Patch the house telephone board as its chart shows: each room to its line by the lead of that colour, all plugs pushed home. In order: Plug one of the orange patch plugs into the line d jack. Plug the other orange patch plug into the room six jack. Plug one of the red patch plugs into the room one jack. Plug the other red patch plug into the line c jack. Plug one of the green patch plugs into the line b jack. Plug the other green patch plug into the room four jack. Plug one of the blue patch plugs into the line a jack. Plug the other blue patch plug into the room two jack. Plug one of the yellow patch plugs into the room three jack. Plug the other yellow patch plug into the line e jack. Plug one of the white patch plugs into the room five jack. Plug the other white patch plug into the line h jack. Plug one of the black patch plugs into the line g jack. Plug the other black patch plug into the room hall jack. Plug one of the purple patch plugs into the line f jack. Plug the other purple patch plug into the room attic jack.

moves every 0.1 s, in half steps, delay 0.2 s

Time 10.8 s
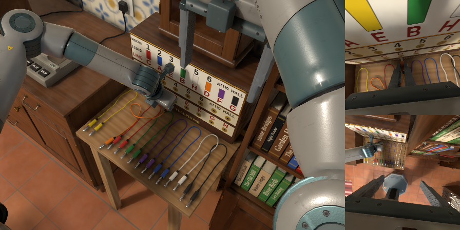C552 R520599345500600500580500440128e534565269 L500718427527589536580500439011e403625410

L508496507
L515496518
L521496526
L525498532
L525496532
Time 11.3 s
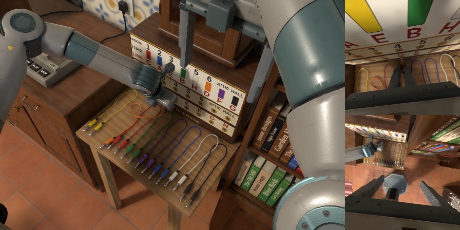C552 R519599345500600500580500440128e534565269 L501718428527589536580500439011e404626410

L525498532
L520498523
hold
L515496520506500496500
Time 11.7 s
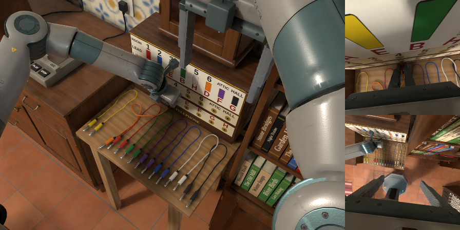C552 R519599345500600500580500440128e534565269 L503718431526590535580500440011e406626410

hold
hold
hold
L508496509
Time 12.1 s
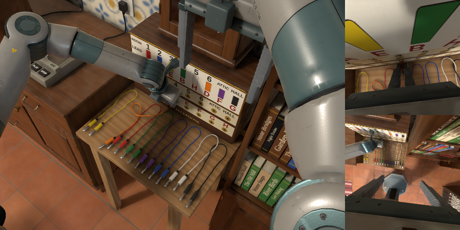C552 R519599345500600500580500440128e534565269 L503718431525591534580500440011e407627410

L500496500506500494510
L499496497506500494509
hold
hold
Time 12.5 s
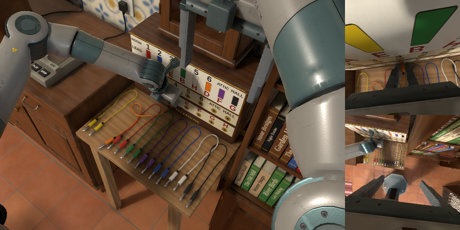C552 R520599346500600500580500440128e534565269 L504718432527590535580500440020e407626410

L494492492
L488476485
L479460476501504503500e485470495
L461448460502522513500
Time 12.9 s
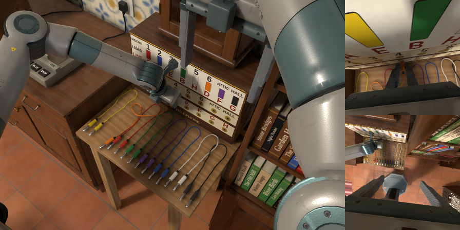C552 R520599345500600500580500440128e534565268 L503717431528589536580500440020e405626410

L448448449503546528500
L437460443503572541500
L436476445501590549500
L437490447498600550500
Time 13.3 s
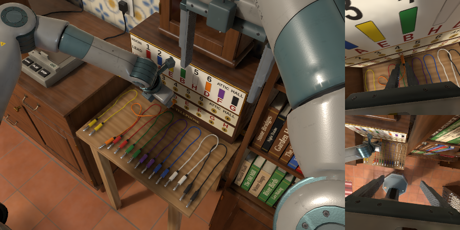C552 R520599345500600500580500440128e534565269 L497710425525591534570507429020e401620409

L440500453494604549500e492488497
L441506455493606546500
L445508456490608543500
L444508458487610540500
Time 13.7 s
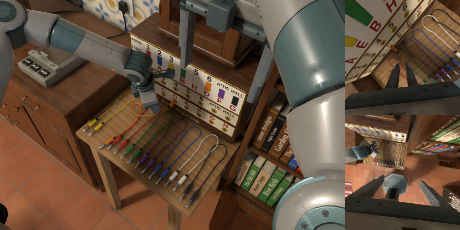C552 R520599345500600500580500440128e534565269 L485709416513597520511519402020e396616408

L446508459482610536500
L445508463479610531500e498520506
L443508462476610528500e496518505
L442506464473610525500
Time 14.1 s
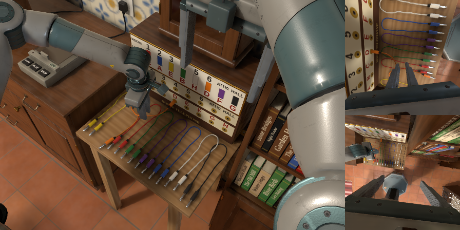C552 R520599345500600500580500440128e534565269 L478710410503600509456509411020e395617409

L442504466470612521500
L441504468465610516500
L439506469462610513500
L436504470459608509500e487532508
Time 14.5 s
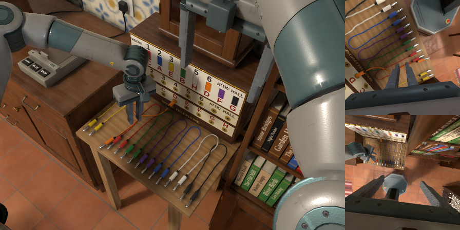C552 R520599345500600500580500440128e534565269 L468712405491599496412490454020e393620410

L431506473458608507500
L430508475455606502500
L428514476452604499500
L435526478453594497500
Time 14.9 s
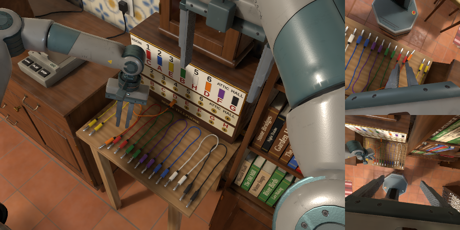C552 R520599345500600500580500440128e534565269 L457713400478596481404482524020e389627411

L447536482457582496500e497548508
L464542488468558496500e504540506
L480540491478538497500
L491528495
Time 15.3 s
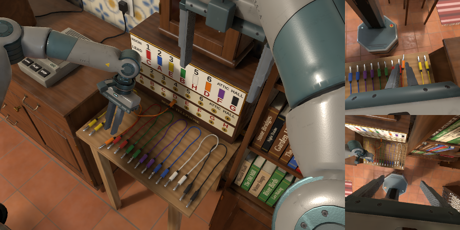C552 R519599346500600500580500440128e534565269 L448717398469591472424494565020e386634413

hold
hold
hold
hold
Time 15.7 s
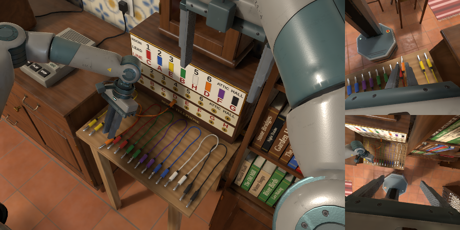C552 R520599345500600500580500440128e534565269 L446722397467589469433500574020e387638413

L489504490500496500500
L477512482500490500500
L472524478500488500500
L477530482500486500500
L485530489
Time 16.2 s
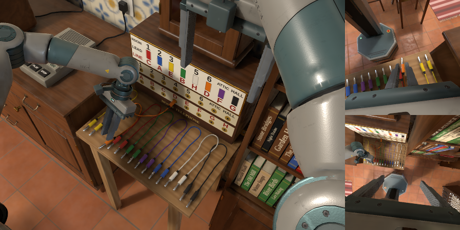C552 R520599345500600500580500440128e534565269 L443724395468589468430500571020e384639413

L494528494
L497524497
L499520497
L501514498
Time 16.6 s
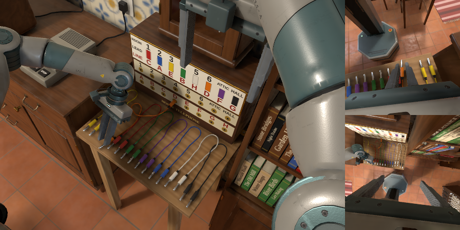C552 R519599345500600500580500440128e534565269 L442729394469589466427500568020e382641413

L501510498502500501494
L500504500502496501500
L497500501502492501500
L495498503500486500500
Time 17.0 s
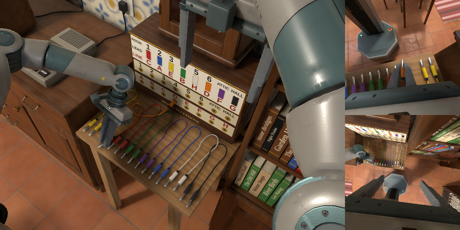C552 R519599345500600500580500440128e534565269 L442731394469589467427500568014e382643413

L494498504500482500506
L497498503500484500500
hold
hold
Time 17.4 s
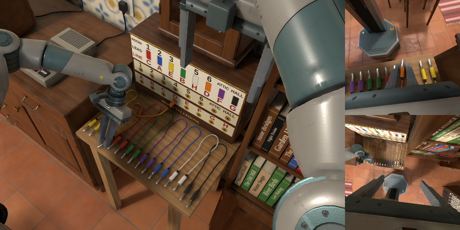C552 R519599345500600500580500440128e534565269 L441731395472589464421500562020e380643413

L502498501
L508498509e515496501
L516498520
L521500526
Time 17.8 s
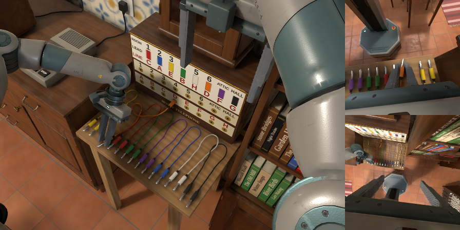C552 R520599345500600500580500440128e534565269 L441732395472589464420500560020e380643413

L521502524
L512502515
L506500506
hold
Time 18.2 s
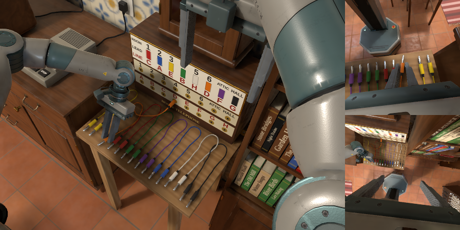C552 R520599345500600500580500440128e534565269 L444732399472589463420500560020e383643413

L502498501500500500480
hold
hold
hold
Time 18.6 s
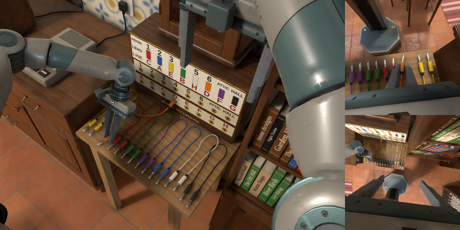C552 R520599345500600500580500440128e534565269 L445732400472589463420500560012e384643413

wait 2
L506474496502496501500
L515448492508490503500
L538424487520464504500e514448496
L559418482533438509500
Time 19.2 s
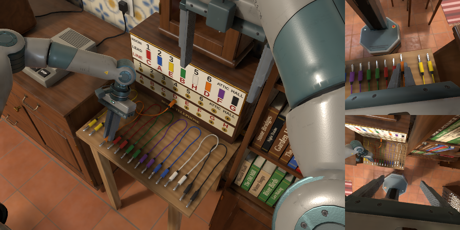C552 R520599346500600500580500440128e534565269 L445729400473589464419499559011e383642413

L577426477543414510500
L586438476547400511500
L590450475546392507500e546434488
L590458477544390502500e549434485
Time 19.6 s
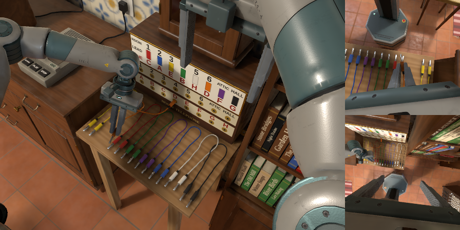C552 R520599345500600500580500440128e534565268 L454718397479594472405487528011e386633413

L587464479541388497500e550438483
L584468482538386494500e551442481
L583472485534386488500e547444480
L584472488531386483500
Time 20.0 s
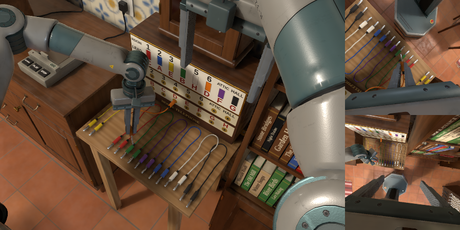C552 R520599345500600500580500440128e534565269 L470711394491599489411487456011e395620410

L585472492528386480500
L583472496525384477500
L584472501520384471500e553454473
L584474507518386466500
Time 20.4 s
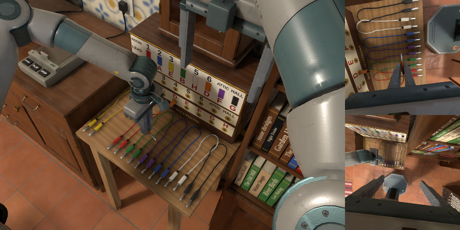C552 R520599345500600500580500440128e534565269 L484707393503600504455505411011e404611406

L585474511515388463500
L587476518511388460500
L590478526509390454500
L593480537506392451500e560492478
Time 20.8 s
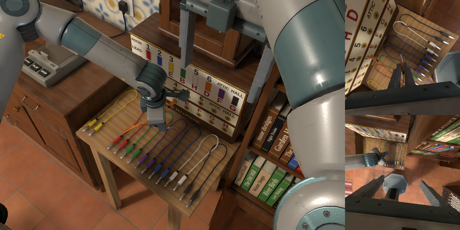C552 R520599345500600500580500440128e534565269 L496704394513598517511516402011e410606402

L590486545502402450500e556502483
L585490549501416454500
L570496549501444466500
L551500542
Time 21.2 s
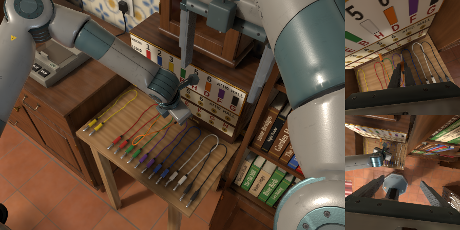C552 R520599345500600500580500440128e534565269 L513701401525591532571506430011e421604398

L529502527
hold
L503498503
hold
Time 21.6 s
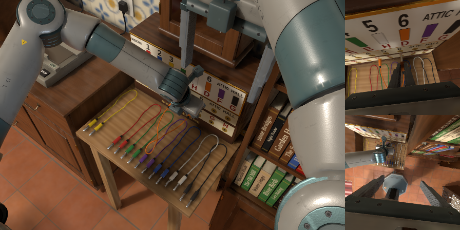C552 R520599345500600500580500440128e534565268 L520702407527589536580500440011e424607398

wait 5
L498498499
hold
hold
L499498502
L502498507
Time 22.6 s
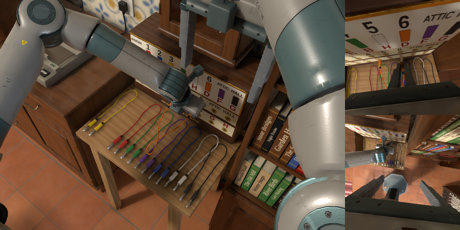C552 R520599345500600500580500440128e534565268 L520702407528589536580500440011e425607398

L505498510
L509498511
L509498511
L508498509
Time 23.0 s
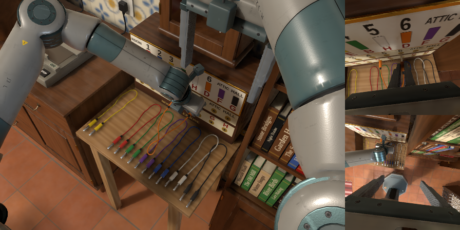C552 R520599345500600500580500440128e534565268 L520702409527589536580500440011e425608398

L504498506
hold
hold
hold
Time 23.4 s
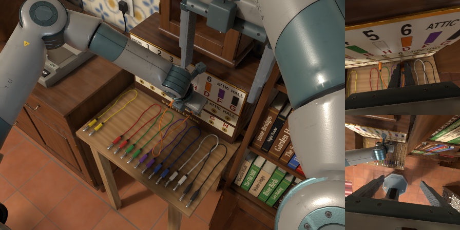C552 R520599345500600500580500440128e534565268 L522702410528589536580500439011e425608399

L506498508
L513498517
L521498526
L523498531
L523498531
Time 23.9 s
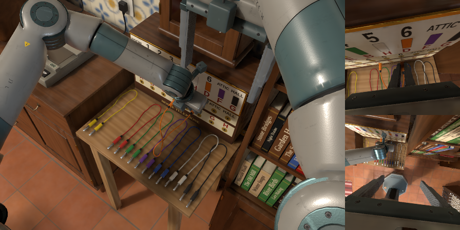C552 R520599345500600500580500440128e534565268 L522702411527589536580500440011e426609399

L523498533
hold
hold
hold
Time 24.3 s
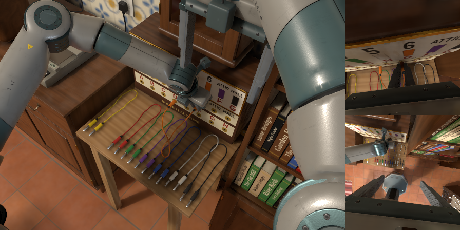C552 R519599345500600500580500440128e534565269 L525702415527590534580499439011e427611399

L511498516
hold
hold
L504498508
L498498499505500497510e497492497
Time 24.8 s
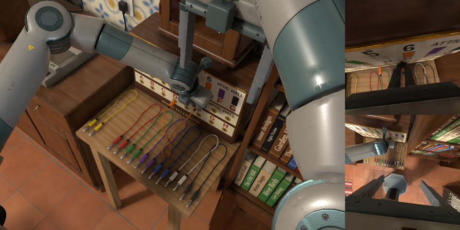C552 R519599345500600500580500440128e534565269 L525702415526590534580500440011e428612399

L496498499505500497508e497490497
hold
hold
L494490492501500498500
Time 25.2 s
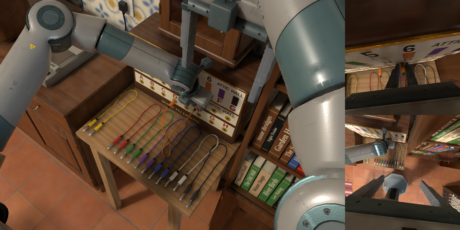C552 R520599346500600499580500440128e534565269 L526702416527589536580500440019e428610398

L486476485
L470458475499504502500
L443452462501526515500
L419458452501552530500
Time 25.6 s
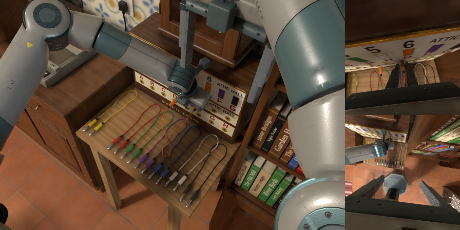C552 R520599345500600500580500440128e534565268 L523699414527589536580500439019e426608398

L406476454501578542500
L403496457499596548500e445492513
L407512463496606549500
L413522465492612548500
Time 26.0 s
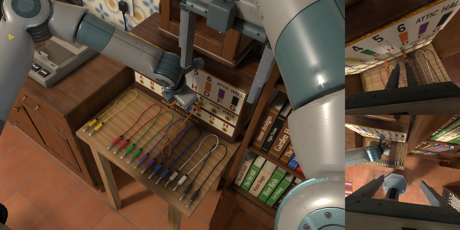C552 R520599345500600500580500440128e534565268 L512694407523593530558512420019e418604399

L416524468489614545500
L419526471486616542500
L420526475482616536500
L421526478479616531500e469546523
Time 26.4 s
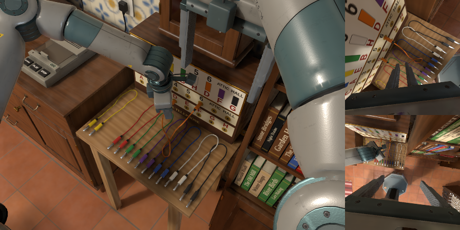C552 R520599345500600500580500440128e534565269 L496698401510599514488515402019e408607403

L420526480474616527500e469548523
L420526482472616522500e470548521
L418526485467616516500
L418526487464616513500
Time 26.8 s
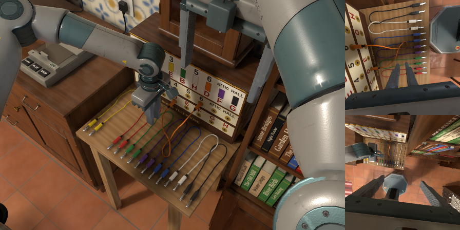C552 R520599345500600500580500440128e534565269 L485702399499600500435499424019e404613406

L416528493461616508500
L415530495459614503500e471560518
L411534500456612500500
L413540503453610495500
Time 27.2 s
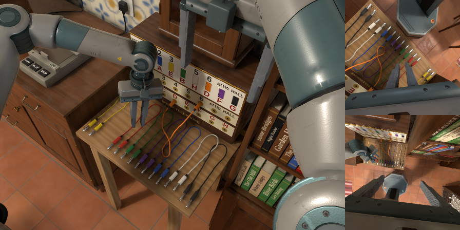C552 R520599345500600500580500440128e534565269 L470707397486597483402484489019e396624411

L419550503454602493500
L430558502456588492500
L451558501466564493500
L468550500478542495500e501542504
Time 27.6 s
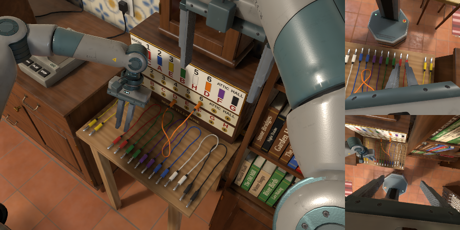C552 R519599345500600500580500440128e534565269 L456715398475592469413492548019e390635413

L485532499489522496500e506522502
L494516498
hold
hold
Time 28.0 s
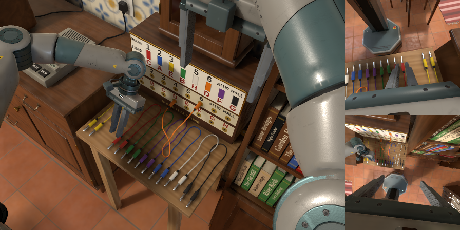C552 R520599346500600500580500440128e534565269 L453722398471589465423500563019e390640413

hold
L499518497
L499538497
L499550497
L501546498
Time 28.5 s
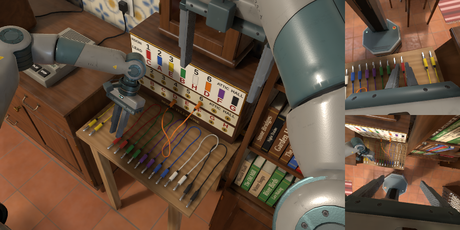C552 R519599345500600500580500440128e534565269 L452723398471589465423500564019e390642413

L501534498
L501524498
L499512497
hold
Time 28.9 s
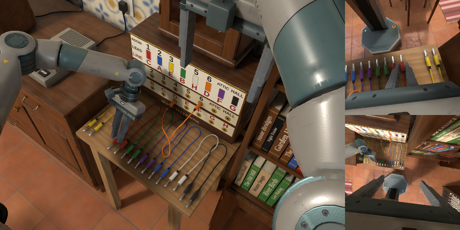C552 R520599346500600500580500440128e534565269 L453731398471589465423500564019e391645414

L499500497500502500500
L499500497500502500481
hold
hold
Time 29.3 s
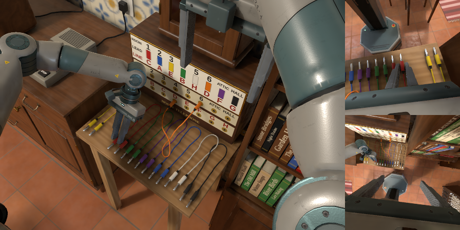C552 R519599345500600500580500440128e534565269 L453732398471589465423500564019e391646414

hold
hold
hold
hold
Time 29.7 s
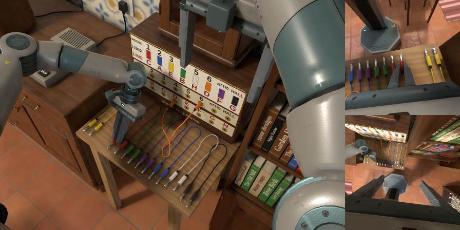C552 R520599345500600500580500440128e534565269 L452732398471589465424500564011e391646414

hold
L500476500502496501500
L499450504508488503500e490470499
L500428513522462505500e480448497
L499422521535436509500e466434495
L499428529543412510500e458432492
L500434538547398509500
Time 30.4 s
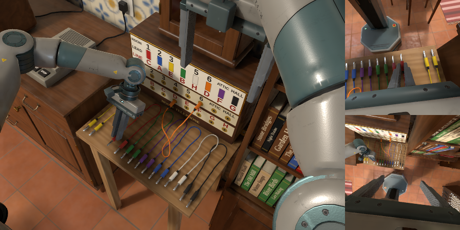C552 R520599346500600500580500440128e534565269 L452726399472590467419497559011e389642413

L500444544547392505500
L501452547546388503500
L500460551541388497500
L502464551539386492500e453468489
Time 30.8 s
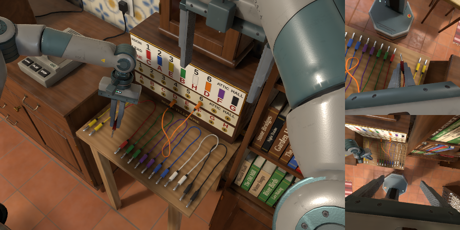C552 R519599345500600500580500440128e534565269 L452716405482596479402483508011e382631412

L504466552535386489500e451470488
L506466552533384484500e458474488
L508470553528384480500e461482489
L511470556525384475500
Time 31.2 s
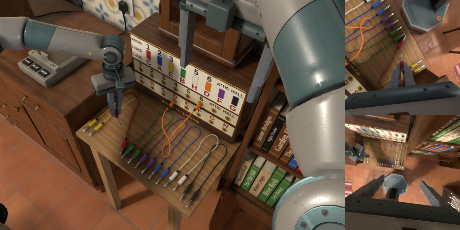C552 R519599345500600500580500440128e534565269 L453709415495600495422493438011e372625410

L512472559522384472500
L514474559520384466500
L518476561515386461500e468502494
L521478564512388458500e474504496
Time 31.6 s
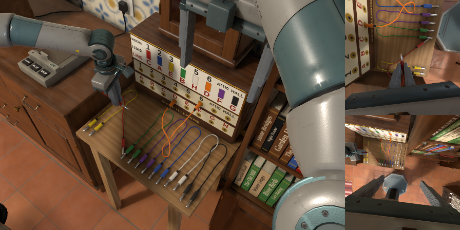C552 R520599345500600500580500440128e534565269 L454705423506599508468510406011e367623408

L524482567507390454500e480510497
L527484570504392451500e485514499
L530488569502400450500
L530492567501414454500
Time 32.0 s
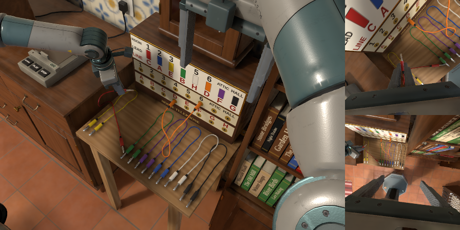C552 R519599345500600500580500440128e534565269 L458702435519595525541515410011e361624407

L532496557500444468500
L530500548
L521502530500490494500
hold
